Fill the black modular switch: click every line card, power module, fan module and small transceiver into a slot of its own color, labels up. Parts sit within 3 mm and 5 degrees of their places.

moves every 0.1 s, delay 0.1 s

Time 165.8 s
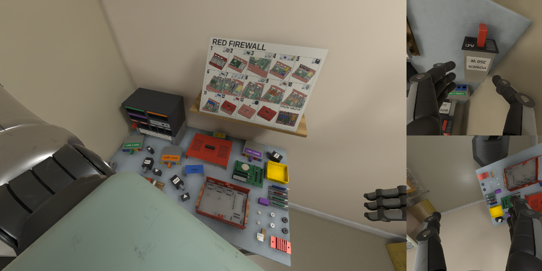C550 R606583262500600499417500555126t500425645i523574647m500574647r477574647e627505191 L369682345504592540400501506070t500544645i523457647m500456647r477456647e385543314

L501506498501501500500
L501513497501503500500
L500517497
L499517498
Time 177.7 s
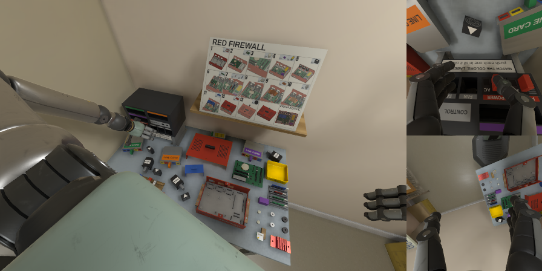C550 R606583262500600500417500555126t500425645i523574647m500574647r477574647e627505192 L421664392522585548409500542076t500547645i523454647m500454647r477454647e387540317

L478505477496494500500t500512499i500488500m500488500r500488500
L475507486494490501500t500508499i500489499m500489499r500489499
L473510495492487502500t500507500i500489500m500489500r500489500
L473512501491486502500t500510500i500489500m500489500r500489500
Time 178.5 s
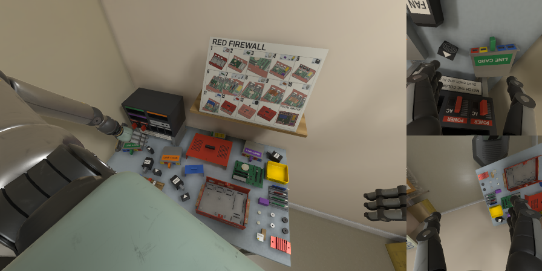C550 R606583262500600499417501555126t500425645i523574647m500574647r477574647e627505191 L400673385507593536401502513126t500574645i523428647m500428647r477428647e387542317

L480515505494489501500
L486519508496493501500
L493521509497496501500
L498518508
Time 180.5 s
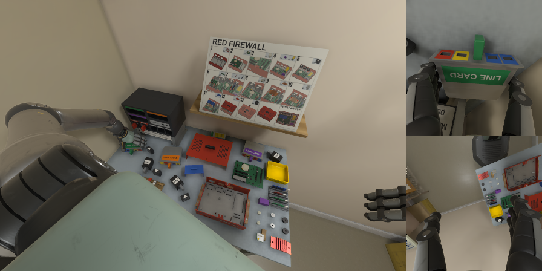C550 R605583262500600499417501555126t500425645i523574647m500574647r477574647e627505191 L390694394499597526400501493126t500576645i523426647m500426647r477426647e391572320

hold
hold
hold
hold
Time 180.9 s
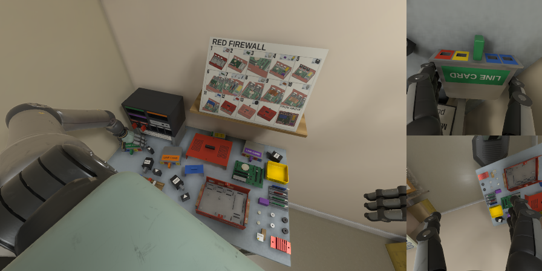C550 R605583262500600499417501555126t500425645i523574647m500574647r477574647e627505191 L390694394499597526400500493126t500576645i523426647m500426647r477426647e391572320

Lt500496500i500503500m500503500r500503500
L500498498t500495500i500505500m500505500r500505500
Lt500495500
Lt500496500i500504500m500504500r500504500
Lt500496500i500504500m500504500r500504500
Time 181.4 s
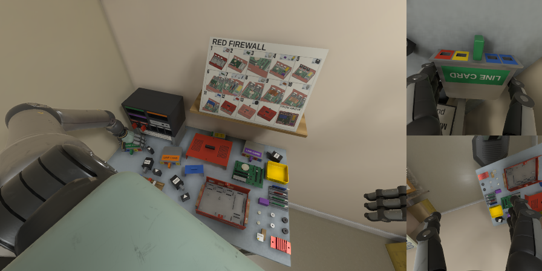C550 R605583262500600499417501555126t500425645i523574647m500574647r477574647e627505191 L390694394499596526400500493119t500570645i523433647m500433647r477432647e391572320

Lr500504500
Lt500497500i500503500m500503500r500504500
Lt500496501i500502500m500502500r500502500
Lt500481504i500509502m500509502r500509502
Lt500467504i500516503m500516503r500516503
Lt500462502i500519503m500519503r500519503
Lt500462501i500521503m500521503r500521503
L501493497
L501483493
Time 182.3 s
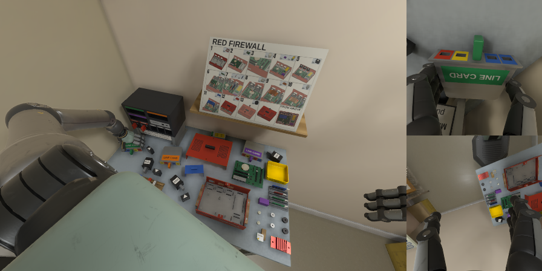C550 R605583262500600499417501555126t500425645i523574647m500574647r477574647e627505191 L390694394498597526400500493113t500565646i523435647m500435647r477435647e391572320

L499472489
L500466484
L501463481
L501462480500501499500
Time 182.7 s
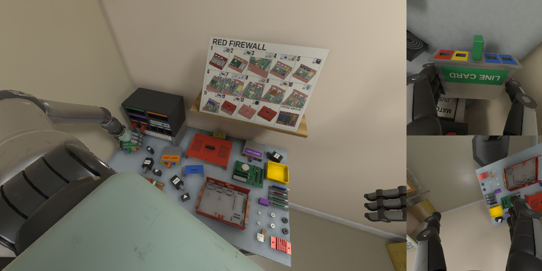C550 R606583261500600499417501555126t500425645i523574647m500574647r477574647e627505190 L391683389498596526400500493113t500565646i523435647m500435647r477435647e387554318

L502461482500502499500
L503458485500503500500
L505455489500505500500
L506452493500507500500
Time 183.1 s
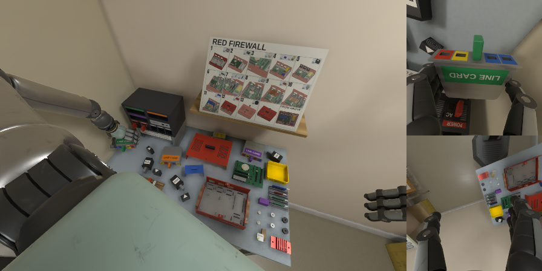C550 R606583262500600499417501555126t500425645i523574647m500574647r477574647e627505191 L391668383499596527400500496113t500565646i523435647m500435647r477435647e388538317

L507451496500509500500
L509453498500510499500
L510458500500512499500
L512467500501514500500
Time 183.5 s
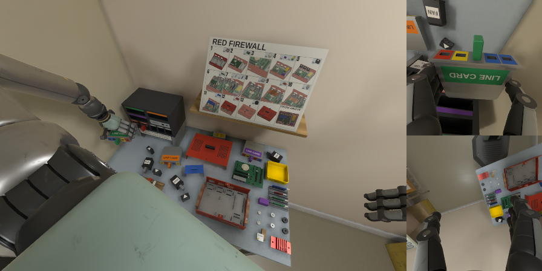C550 R606583262500600499417501555126t500425645i523574647m500574647r477574647e627505191 L394649382503596526400501509113t500565646i523435647m500435647r477435647e390521312

L513477502501513500500
L512484507500511500500
L510489511500508500500e506498508
L508494513500504500500
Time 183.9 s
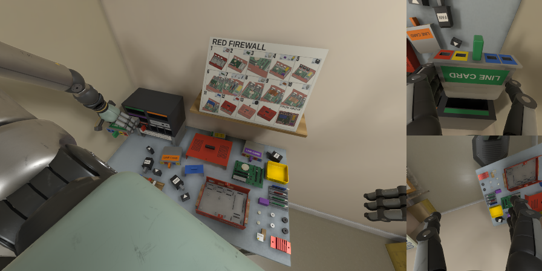C550 R605583262500600499417501555126t500425645i523574647m500574647r477574647e627505191 L400638384508596526404500528113t500565646i523435647m500435647r477435647e393514310

L506497512
L504498507
L501498502
L501497500501500500500
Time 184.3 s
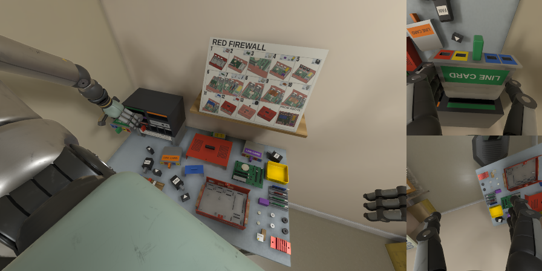C550 R605583262500600499417501555126t500425645i523574647m500574647r477574647e627505191 L402637389509596525405501531113t500565646i523435647m500435647r477435647e394515312

hold
hold
hold
L502498504
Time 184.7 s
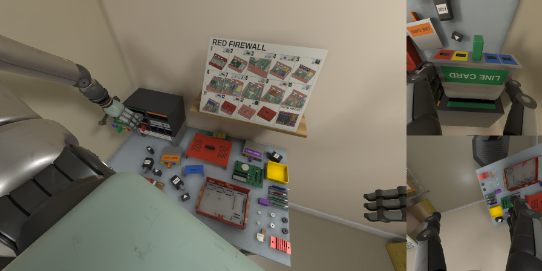C550 R605583262500600499417501555126t500425645i523574647m500574647r477574647e627505191 L403637390509596526405500531113t500565646i523435647m500435647r477435647e394516313

L503499508
L503499508
L503498507
L504497509
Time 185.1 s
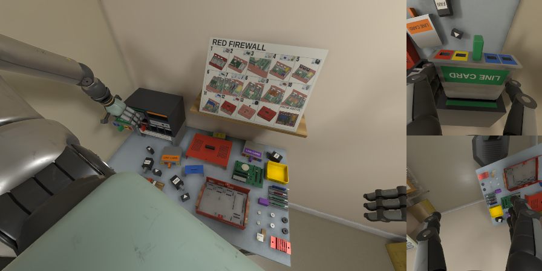C550 R605583262500600499417501555126t500425645i523574647m500574647r477574647e627505191 L403638393509596526405501531113t500565646i523435647m500435647r477435647e394518315

L505497510
L505498512
L506498514501500500500
L504498509
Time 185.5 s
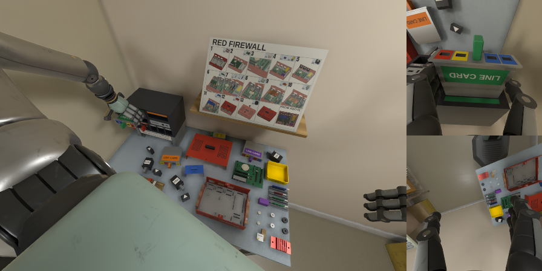C550 R605583262500600499417501555126t500425645i523574647m500574647r477574647e627505191 L405638398509596526405501531113t500565646i523435647m500435647r477435647e395521318

hold
Lt500464501i500522503r500522503
hold
L500498498t500473502i500516502m500516502r500517502
